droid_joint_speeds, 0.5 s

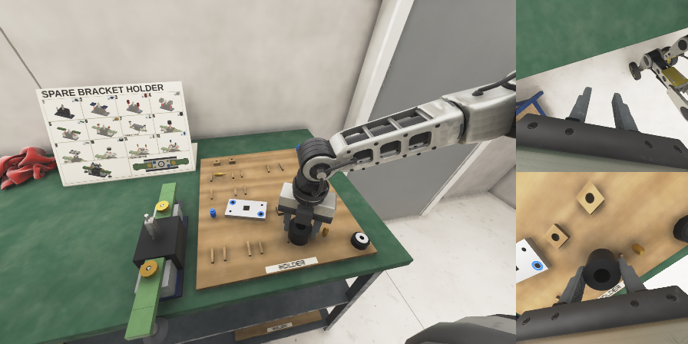R joints 105 55 -125 125 -96 67 106, 347 -221 843, 0 0 -100, -62 -79 0, 53. L joints 132 100 -115 120 -88 108 -16, 291 435 978, -1 0 -100, -62 -79 0, 36. Torso joints 377. Base. Head -20 40. Camera 120 -29 1259, 72 -26 -65, -34 -94 0

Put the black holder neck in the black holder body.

[0.10, -0.02, 0.09, 0.04, 0.14, 0.11, -0.01, 0.61, 0.00, 0.00, 0.00, 0.00, 0.00, 0.00, 0.00, 0.67, 0.000, 0.000, 0.000, 0.000, 0.00, 0.00]
